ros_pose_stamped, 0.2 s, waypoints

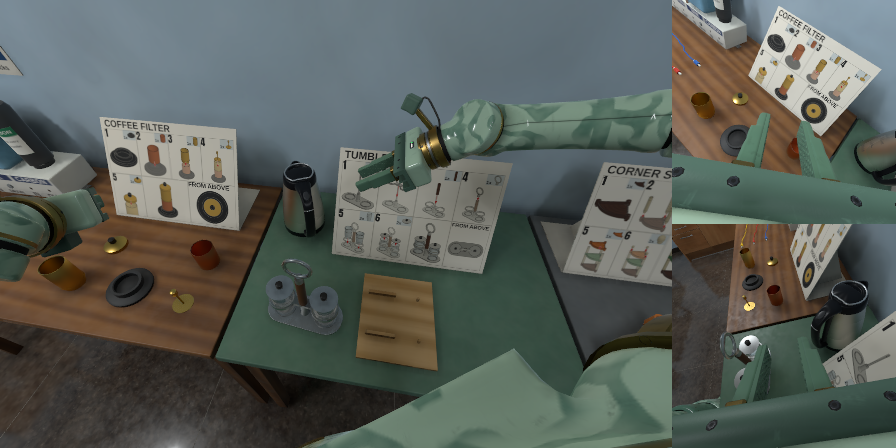R 483 -244 1113, 44 69 -57, 85 -53 0, 31. L 556 220 1147, 84 3 -54, 4 -100 0, 31. Base. Camera 110 -30 1465, 61 -25 -75, -38 -92 0
right_pose: {position: {x: 0.4833, y: -0.2436, z: 1.1129}, orientation: {x: -0.776, y: -0.428, z: -0.404, w: 0.224}}
right_gripper: {position: 0.0310}
left_pose: {position: {x: 0.5564, y: 0.2197, z: 1.1468}, orientation: {x: -0.877, y: -0.016, z: -0.480, w: 0.009}}
left_gripper: {position: 0.0312}
base: {forward: 0.0000, left: 0.0000, turn_left: 0.000}

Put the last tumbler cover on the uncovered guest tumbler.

right_pose: {position: {x: 0.4984, y: -0.2560, z: 1.1357}, orientation: {x: -0.782, y: -0.419, z: -0.407, w: 0.219}}
left_pose: {position: {x: 0.5564, y: 0.2197, z: 1.1472}, orientation: {x: -0.877, y: -0.016, z: -0.480, w: 0.009}}
base: {forward: 0.0001, left: 0.0002, turn_left: 0.000}
